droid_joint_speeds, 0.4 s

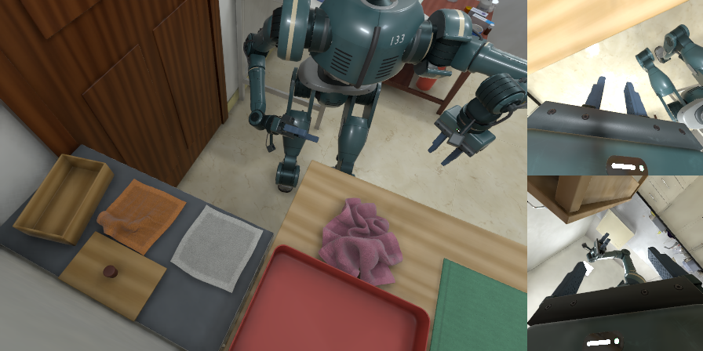R joints -45 20 0 121 134 -61 9, 226 -110 776, 43 86 27, -45 47 -76, 110. L joints 103 53 -81 118 106 -103 15, 375 203 954, 1 0 -100, -80 -61 0, 35. Torso joints 263. Base. Camera 863 -220 1567, -50 -2 -86, -12 99 5

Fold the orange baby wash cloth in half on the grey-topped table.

[0.00, 0.00, 0.00, 0.00, 0.00, 0.00, 0.00, 0.00, 0.00, 0.00, 0.00, 0.00, 0.00, 0.00, 0.00, 0.68, 0.000, 0.031, -0.133, -0.354]
